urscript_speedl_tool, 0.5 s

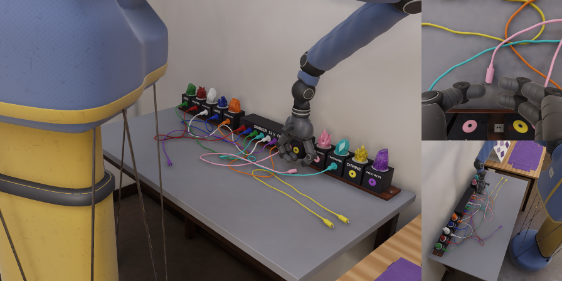R 313 687 1366, 0 100 0, -62 0 78, 18, tips 0 -21 158, 15 20 160, -15 19 160. Base. Camera 723, 1 41 91, 100 -2 0

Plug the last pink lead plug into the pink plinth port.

speedl(in_tool([0.021, -0.003, 0.015, 0.00, 0.00, 0.09]), a=5)
rq_move(225)
set_thumb([0.000, 0.000, 0.000])
set_index([0.000, 0.000, 0.000])
set_middle([0.000, 0.000, 0.000])
set_base([0.000, 0.000, 0.000])
